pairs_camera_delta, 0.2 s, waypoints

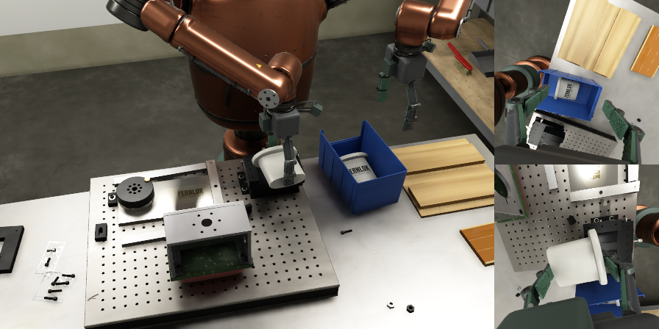R 84 4 1366, 2 76 64, -31 -61 73, 101. L 383 -136 1416, 1 74 68, 32 64 -70, 119. Camera 1061, -1 -74 -67

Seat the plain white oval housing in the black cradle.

R: position x=-10 y=-47 z=+52 rotation rx=-0.9 ry=+4.7 rz=+4.1 grip=-15 | L: position x=+0 y=-1 z=+1 rotation rx=-0.1 ry=+0.1 rz=-0.1
